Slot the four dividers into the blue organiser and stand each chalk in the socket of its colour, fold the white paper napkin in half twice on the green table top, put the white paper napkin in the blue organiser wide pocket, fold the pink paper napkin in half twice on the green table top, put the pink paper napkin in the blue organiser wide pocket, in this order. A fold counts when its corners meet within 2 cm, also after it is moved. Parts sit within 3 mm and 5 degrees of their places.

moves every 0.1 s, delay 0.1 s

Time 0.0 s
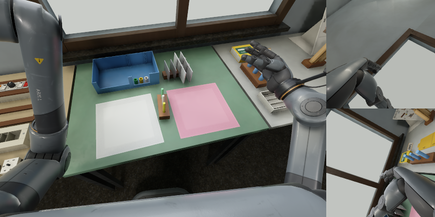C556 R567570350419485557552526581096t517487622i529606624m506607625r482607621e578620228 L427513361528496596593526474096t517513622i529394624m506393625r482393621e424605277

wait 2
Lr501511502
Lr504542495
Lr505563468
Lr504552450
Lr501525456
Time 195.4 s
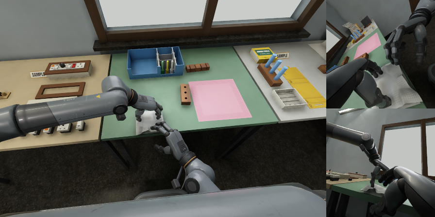C556 R496644312430558541490435576064t517506624i527587625m506587624r487540567e577609203 L486643334497600498404496472064t516494624i527414625m506413625r487460567e393573280

R500514502
R500512500 Li500499499
R500508500
R500506500
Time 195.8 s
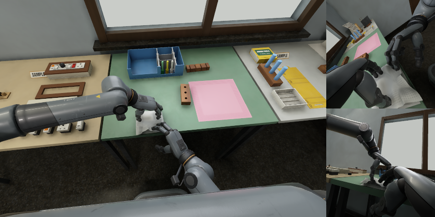C556 R496649313431561539490438578064t517506624i527587625m506587624r487540567e577610204 L486643334497600498404496472064t516494624i527414625m506413625r487460567e393573280

R500504500
hold
hold
R500493496 Lm500500499
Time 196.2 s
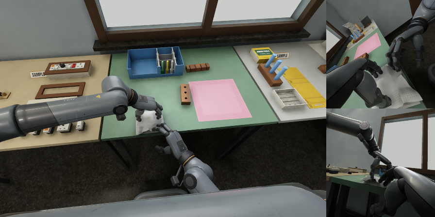C556 R496650313431561540490438578064t517506624i527587625m506588624r487540567e578610205 L486643334497600498404496472064t516494624i527413624m506413625r487460567e393573280

R500484490 L499501500
R498483482499500500500 L499493500
R495487476499499501500 L499484499m500500501
R488491477498497503500 L502480493499500504500
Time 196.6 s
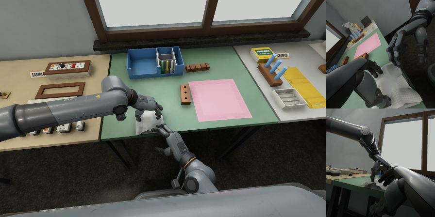C556 R495645308431561539490438578064t517506624i527587625m506587624r487540567e576607199 L485642334496600498404496472065t516494624i527413624m506413624r487460567e393572280

R481494482497496505500 L504481486497501509500
R479496488496496505500 L505486481496501512500
R482497491497497504500 L505490479496500513500
R489499494498498502500 L505493480497500512500
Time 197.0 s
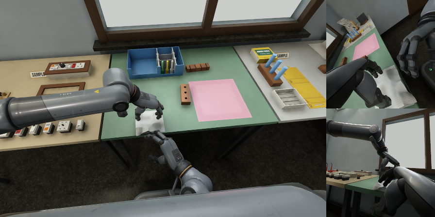C556 R488642300426559533489441580064t517506624i527587625m506587624r487540567e576605195 L486634328485599495405484473065t516494624i527413624m506413625r487460567e393568282

L504494483497500510500
L502497490498500506500
hold
hold
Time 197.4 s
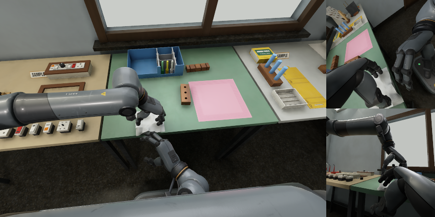C556 R486642298425558531489442581064t517506624i527587625m506587624r487540567e574605195 L487632322471595491408470474065t516494624i527413624m506413625r487460567e396566286

L500500500
L500499500500499499500
L494497498502496493500
L487494495504492486500e471495469
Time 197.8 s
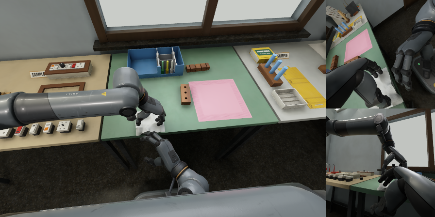C556 R486642298425558531489442581064t517506624i527587625m506587624r487540567e575605195 L487632321472596491408470474065t516494624i527413624m506413625r487460567e396566286

L481492493505489481500
L479491493506488479500
L479492492506487478500
L480494492506487478500
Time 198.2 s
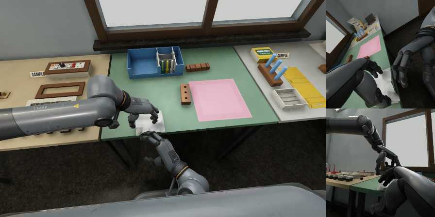C556 R486642298425558531489442581064t517506624i527587625m506587624r487540567e575605195 L482628319498600496409496459065t516494624i527413624m506413625r487460567e383564269

L479496493505486478500
R500500501 L479499493505486478500
R498500506 L481501493504487480500
R497500512 L484503493504488482500
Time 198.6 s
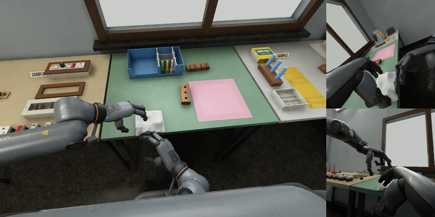C556 R486642298425558531489442581064t517506624i527587625m506587624r487540567e575605195 L474626317530595506423528442065t516494624i527413624m506413625r487460567e375559247

R497500514 L486504494504487483500
R497500514 L486505493503487483500
R497499513 L485506493503486484500
R497503513e489506507 L484508493504484483500e523540442
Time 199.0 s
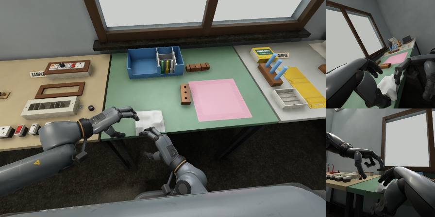C556 R484642304425558531489442581064t517506624i527587625m506587624r487540567e570608197 L469626314551584518445548432065t516494624i527413624m506413625r487460567e376568227

R497509512e494507510 L482510493505481481500e534543437
R498511509e501508512 L482511491505480480500e541539440
R500514504e507506511 L483511492505481481500e543532449
R500513501e508504509 L486509493505483483500e539524462
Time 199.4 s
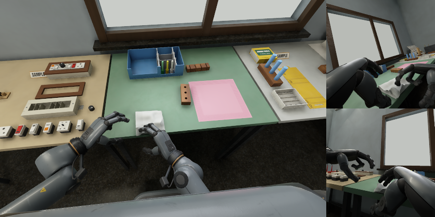C556 R483645309425558531489442581064t517506624i527587625m506587624r487540567e568611202 L463629312564566539479564426065t516494624i527413624m506413625r487460567e389584202

R500509501e507503507 L489507494504486487500e532517473
R500507500e505502504 L493505497502491492500
R500505500e504501503 L497503499501496496500
R500504500e503500503
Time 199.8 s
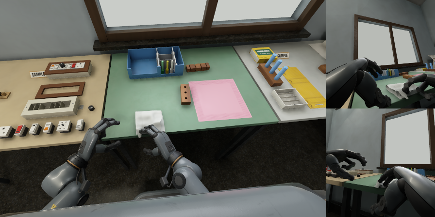C556 R483649309425558531489442581064t517506624i527587625m506587624r487540567e571613205 L457631310566551555507569428065t516494624i527413624m506413625r487460567e402592190

Re501500501
R500498500
R500490500m500498500
R504486498502500500500
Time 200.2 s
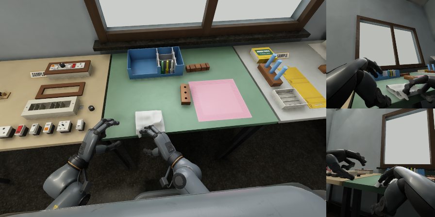C556 R483650309425558531489442581065t517506624i527587625m506588624r487540567e571613206 L457631310566550556509570429065t516494624i527413624m506413625r487460567e402592190

R510488494505501500500
R515494490508502500500
R518499489510502500500e550492518
R518503489510501499500e550491525
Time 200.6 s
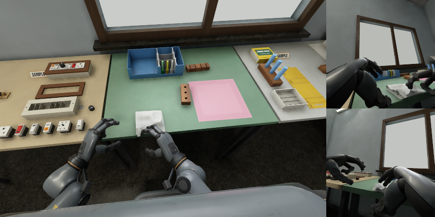C556 R487645307425556536490437577064t517506624i527587625m506587624r487540567e578610205 L457631310566550556509570429065t516494624i527413624m506413625r487460567e402592190

R517503491509501499500
R512502493506501500500
hold
R501501499501500500500
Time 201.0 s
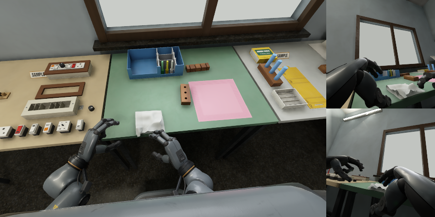C556 R494646304427551544491427568064t517506624i527587625m506587624r487540567e594607213 L457631310566550556508570429065t516494624i527413624m506413625r487460567e402592189

hold
R500500500
L504502498503503498500
L509507495508508494500
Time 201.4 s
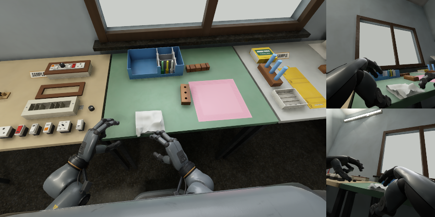C556 R494646303427551545491427568064t517506624i527587625m506587624r487540567e595606213 L457631310566550556508570429065t516494624i527413624m506413625r487460567e402592190

L512511494511512492500
L513513493513513491500
L513512493512513491500
L513510493511512492500
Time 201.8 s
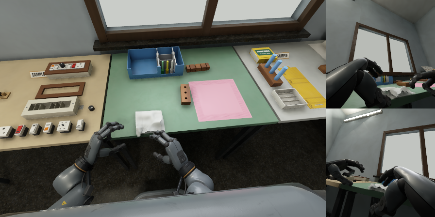C556 R494646303427551545491427568064t517506624i527587625m506587624r487540567e595606213 L463635307578534552507579439065t516494624i527413624m506413625r487460567e397595200

L510507495508509494500
L504504498504504497500
L501501499
R500500500
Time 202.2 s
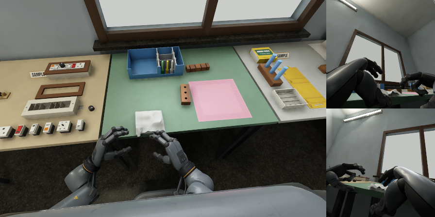C556 R494646303427551545491427568064t517506624i527587625m506587624r487540567e595606213 L467637305587521545507585448065t516494624i527413624m506413625r487460567e396599209

hold
L499496502498497502500
L498488506494493505500
L496480510491491508500
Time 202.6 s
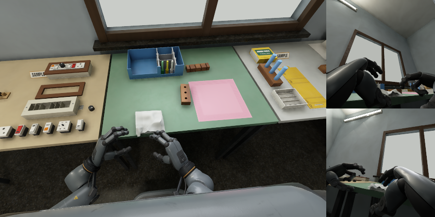C556 R494646303427551545491427568064t517506624i527587625m506587624r487540567e595607213 L467637305586522546507585447065t516494624i527413624m506413625r487460567e396599208

L495475513489491511500
R503499504497499501500 L498476519489495514500
R509497512492497502500 L503481526490500518500
R514495519489496504500 L510488532492504521500
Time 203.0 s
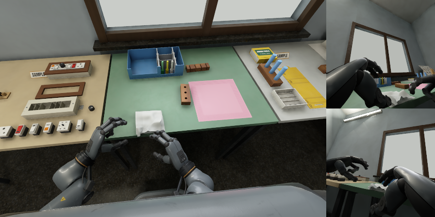C556 R495646304426551544491428569064t517506624i527587625m506587624r487540567e595607214 L465628311576542550500576435065t516494624i527413624m506413625r487460567e395593200

R516494521487496505500 L516496537494506524500
R515497520488496504500 L520501539496505525500
R513501517490496503500 L521503539497502525500
R510506512492497502500 L521504537497498524500
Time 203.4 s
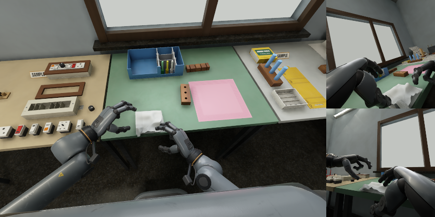C556 R501644312421553530490440580064t517506624i527587625m506587624r487540567e598606216 L470627326560570540471565430065t516494624i527413624m506413625r487460567e390595215

R505510506 L521504535496493522500
R501511501 L518506529496491519500
R500509499500500500500 L515511523496491515500
R501507500 L510515515497494510500
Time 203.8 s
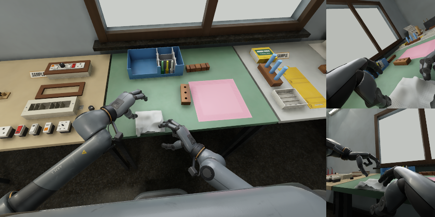C556 R503647315419554524489446584064t517506624i527587625m506587624r487540566e601606222 L477629340531587539458549424065t516494624i527413624m506413625r487460567e398606233

R501509500 L505516508499497505500
R500510500 L501515503
L500512501
Rr500499500 L500508501
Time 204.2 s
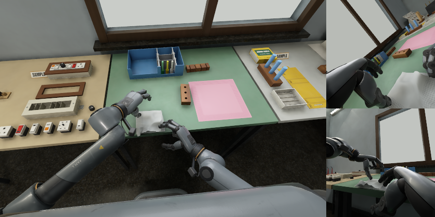C556 R503648316420554526489445583064t517506624i527587625m506587624r487541567e601606223 L480636345521590538458543420065t516494624i527413624m506413625r487460567e406612237

L501506502
Rr500498500 L501504503500501500500
L500502504500503500500
L500502505499506500500
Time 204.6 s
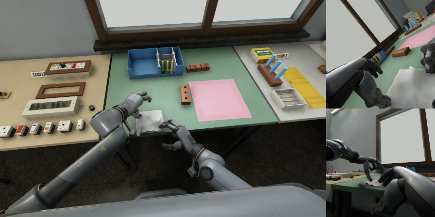C556 R503648316420555526488444582064t517506624i527587625m506587624r487541567e601606222 L480638345521590538458544421065t516494624i527413624m506413625r487460567e406612237

Rr500498499 L500501507499507500500
L499501507500507500500
Rr500498499 L499501507500507500500
L500501505500505500500
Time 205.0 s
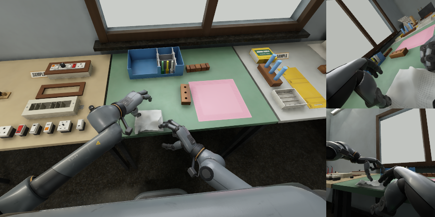C556 R503648316420555526488444582064t517506624i527587625m506587624r487540567e601606222 L480638347524590536450543425064t517494624i527413624m506413625r487460567e401607242

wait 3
Rr500498499 Lt500500499
hold
hold
R498504499498501502500
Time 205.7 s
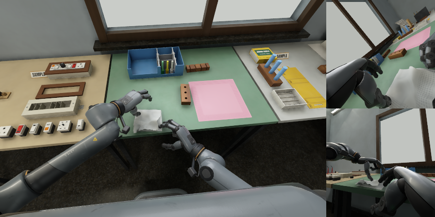C556 R503648316420555526488444582064t517506624i527587625m506587624r487540567e601606222 L480638347526590535447543427064t517493623i527413624m506413625r487460567e398605245

R496500499499502500500
R493498498502504496500
R491499498506507493500 Lt500500501
R491501497507508491500r500501501
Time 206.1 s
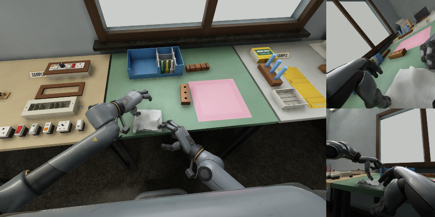C556 R502648314423557529489444582064t517506624i527587625m506587624r487538566e592608213 L479638347526590534447543427064t517493623i527413624m506413625r487460567e397605244

R493502498506507491500r500502501
R496505500503505494500
R499507500
R500507500 Lt500501500
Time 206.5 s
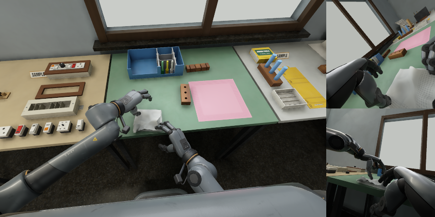C556 R499649314434563540489439578064t517506624i527587625m506587624r487540567e576609202 L480638347526590535447543427063t517493624i527413624m506413625r487460567e398605244

R501505500
R500504500500500500500 Lt500502500
R500503500
hold
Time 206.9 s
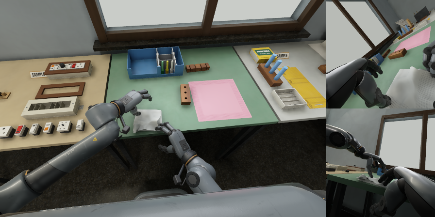C556 R499651314434563541490438578065t517506624i527587625m506588624r487540567e577610203 L480638347526590535447543427064t517493624i527413624m506413625r487460567e398605244

Rm500498501
L500501501
Rm500497501 L500501502500502500500
L500501503500504500500
L499501504500505500500
